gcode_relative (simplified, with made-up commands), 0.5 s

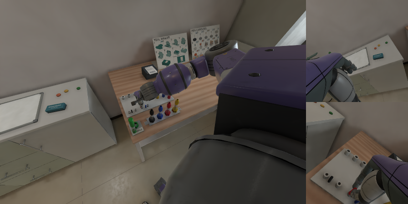R 448 -285 71, 1 0 -100, 96 -27 1, 0, tips 15 37 124, 17 54 125, 6 43 68, -10 40 61. L 447 265 445, 0 0 -100, -100 0 0, 96, tips 15 12 123, 21 -106 124, 4 -106 125, -13 -107 122. Base. Head -45 50. Camera 103 -54 578, 45 -45 -77, -71 -71 0

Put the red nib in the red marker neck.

T1 G91 G1 X-75.4 Y-57.5 Z59.8 A-0.2 B-1.3 C6.5 S0.0
T1 M100 (middle) 0.1 0.2 -3.6
T1 M100 (ring) 0.0 1.1 -2.7
